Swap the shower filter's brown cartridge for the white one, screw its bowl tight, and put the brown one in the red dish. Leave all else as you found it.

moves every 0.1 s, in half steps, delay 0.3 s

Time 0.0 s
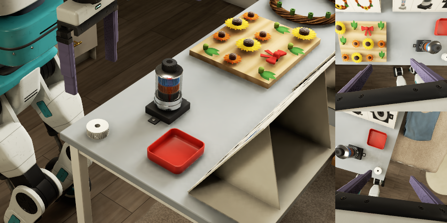C538 R464661487500600500452500412128e390607486 L529659588500600500452500412128e495605654

hold
B502500506
B507500520
B512500533
R504502501 L503502503 B513500536
R502500501 B509500526
L498498501
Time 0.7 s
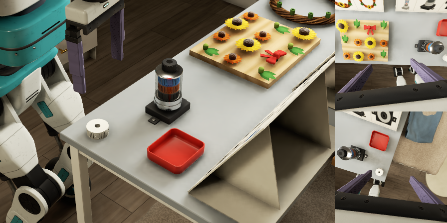C538 R473661490500600500456500410128e399607485 L532659594500600500457500410128e495605658

R496498499 L497498497
hold
hold
hold
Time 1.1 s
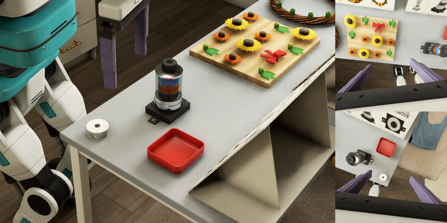C538 R481661493500600500461500408128e407607484 L535659600500600500461500408128e494605662

hold
hold
R508496514500546500500
R520494534500592500500
R533504560500610500500e531470537
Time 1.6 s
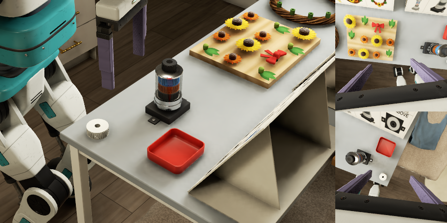C538 R480661493500600500461500408128e407607484 L535659599500600500461500408128e494605662

R544522577500612500472e542468547
R548534585500610500500e547474550
R546538587502610499500e549480551
R546542585501610498500e550484555
